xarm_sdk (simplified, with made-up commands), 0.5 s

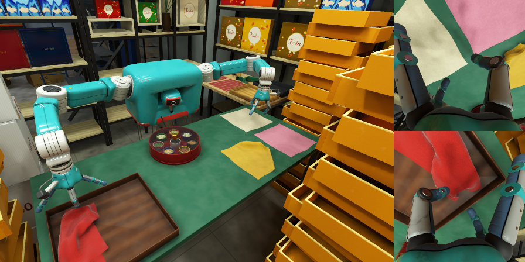R 489 -591 82, 5 1 -100, -100 0 -5, 51, tips 0 -32 123, 96 0 108, 0 32 123, -96 0 108. L 431 389 130, -1 1 -100, 99 17 0, 61, tips 0 37 123, 97 0 108, 0 -37 123, -95 0 110. Base. Camera 1097 -560 648, -68 52 -52, 59 81 4
right.set_servo_cartesian([489.0, -590.8, 82.0, -177.0, 0.6, -89.7])
right.set_gripper_position(344)
right.move_thumb(0.0, -32.1, 123.2)
right.move_index(96.4, 0.0, 108.3)
right.move_middle(0.0, 32.3, 122.8)
right.move_ring(-96.4, 0.0, 108.4)
left.set_servo_cartesian([430.7, 389.5, 130.1, -179.7, -0.4, 99.8])
left.set_gripper_position(408)
left.move_thumb(0.0, 36.6, 123.4)
left.move_index(96.6, 0.0, 108.1)
left.move_middle(0.0, -37.3, 123.4)
left.move_ring(-94.7, 0.0, 109.9)
base.move(0.0, 0.0, 0.0)

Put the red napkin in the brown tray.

right.set_servo_cartesian([476.3, -560.5, 111.2, -177.0, 0.6, -89.7])
right.set_gripper_position(345)
right.move_thumb(0.0, -32.2, 123.2)
right.move_index(96.7, 0.0, 108.0)
right.move_middle(0.0, 32.2, 122.9)
right.move_ring(-96.5, 0.0, 107.9)
left.set_servo_cartesian([430.7, 389.6, 130.1, -179.7, -0.4, 99.7])
left.set_gripper_position(405)
left.move_thumb(0.0, 36.8, 123.4)
left.move_index(96.5, 0.0, 108.1)
left.move_middle(0.0, -37.0, 123.3)
left.move_ring(-96.4, 0.0, 108.2)
base.move(0.2, 0.0, 0.0)
